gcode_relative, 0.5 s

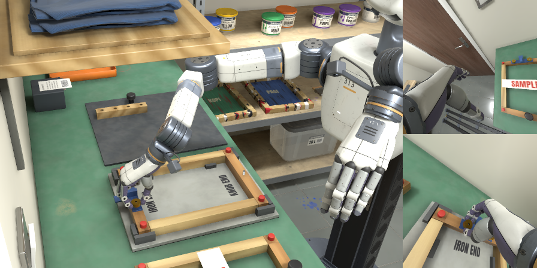R 697 -261 63, 0 1 -100, 89 -45 0, 17, tips 14 31 124, 24 64 125, 6 63 125, -10 43 56, -22 42 51. L 611 254 412, 0 0 -100, -97 -24 0, 96, tips 15 12 123, 21 -106 124, 4 -106 125, -13 -107 122, -28 -104 102. Base. Camera 1209 550 924, -56 -62 -56, -76 65 5

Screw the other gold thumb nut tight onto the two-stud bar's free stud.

T1 G91 G1 X-0.9 Y0.3 Z0.0 A-0.3 B0.2 C-28.5 S18.7
T1 M100 (thumb) -2.7 -15.9 3.9
T1 M100 (index) 1.2 8.9 2.1
T1 M100 (middle) 0.7 8.1 2.1
